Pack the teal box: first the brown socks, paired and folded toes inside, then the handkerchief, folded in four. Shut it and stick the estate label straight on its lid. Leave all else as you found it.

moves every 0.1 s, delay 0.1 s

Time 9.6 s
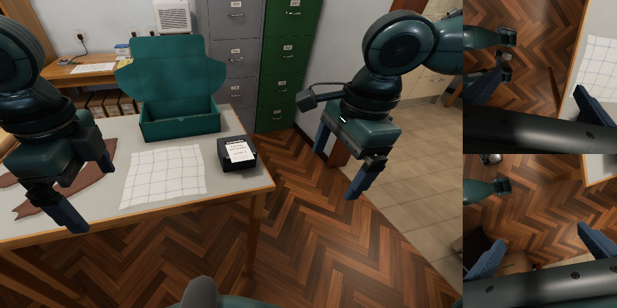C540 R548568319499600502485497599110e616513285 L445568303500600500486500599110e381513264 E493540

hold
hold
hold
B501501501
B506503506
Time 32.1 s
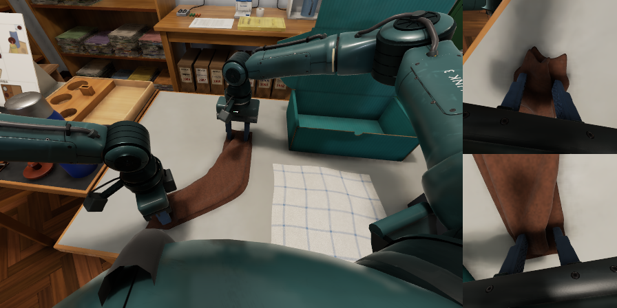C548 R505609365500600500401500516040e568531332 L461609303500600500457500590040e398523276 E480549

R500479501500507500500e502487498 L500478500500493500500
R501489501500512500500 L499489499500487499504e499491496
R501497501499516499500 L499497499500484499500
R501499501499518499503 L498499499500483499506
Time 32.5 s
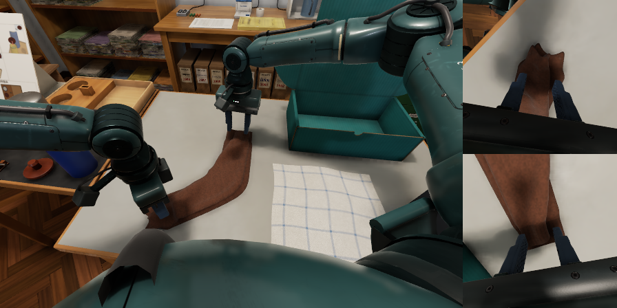C548 R505603366500600500404500528040e568528332 L461603303501600500447501585044e397520275 E480549

R500500501499518499500 L499500500500482499500
R500500501499518500500 L499501500499481499500
R501501501499518500500 L499501499499482499500
R501501502500519499500 L498500499500482500504
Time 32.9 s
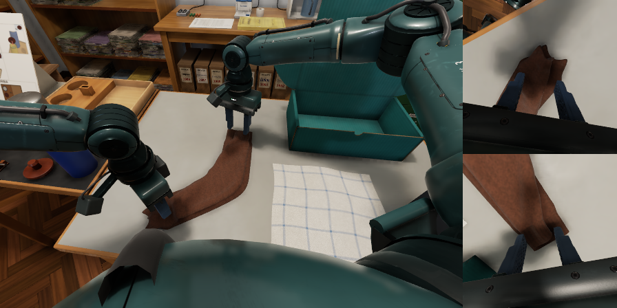C548 R505603366501600498414502552043e568528332 L461603302502600499427502568047e396519274 E480549

R501500502500518499500 L498500500500482500500
R500500501499518499503e497497500 L498501500500482499500e499497498
R501501501499518499500 L499501499500482499500
R500500501500518499500 L498500499500482499504
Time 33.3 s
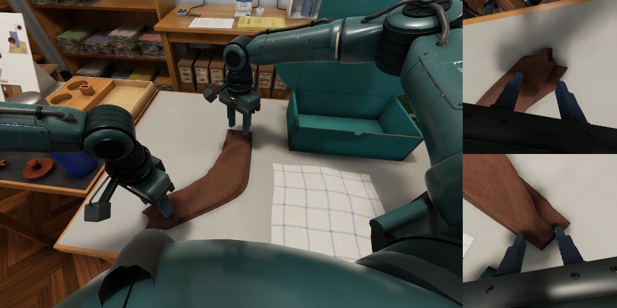C548 R506603367501600496431503573046e567528332 L460603302503600500412503547051e396519273 E480549

R500500501500518499500 L498500499499482499500
R500500501499518500500 L498500500499482499500
R500501501499518500500 L499501500500482499500
R501501501499518499503e498497500 L499501500500481499505
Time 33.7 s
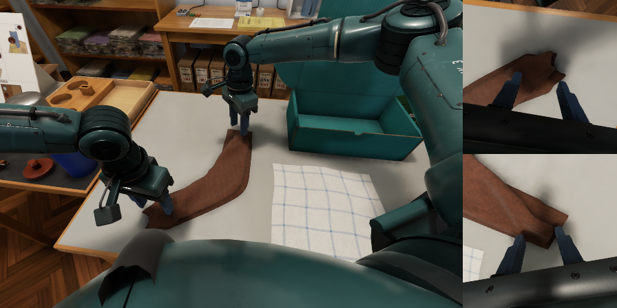C548 R506603367501600495455505589046e567528332 L459603302504600500402504519055e394519272 E480549

R500500501499518499500 L498501499500482500500
R500499502500518499500 L498500499500482500500
R501501501500518499500 L499500500500482499500
R501501501499518499500 L499500500499482499504e499497498
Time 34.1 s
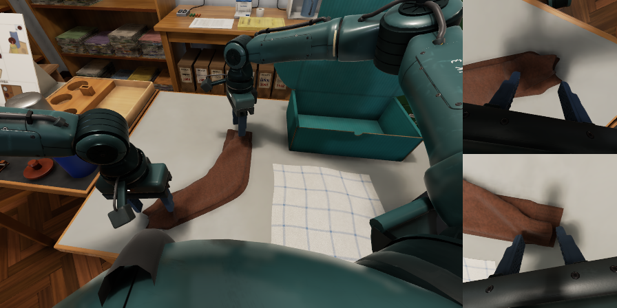C548 R506603368500600494477506597049e566527332 L459604302505600501400505496060e394519272 E480549

R501501501499519500500 L498500499499482499500
R501500501499519500503 L498500500500482499500
R501500502500518499500 L498500500500482499500
R500500502500516499500e498497500 L499501499500483500500
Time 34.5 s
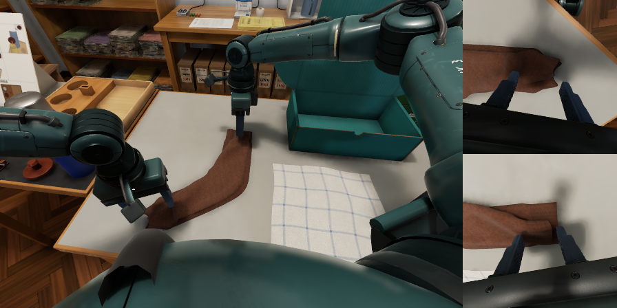C548 R506603368499600493504507600052e567527332 L458603302506600502405506470064e393518271 E480549

R500501501500510499500 L499501499500489500500
R500500500500504500500 L500500500500496500503
hold
hold
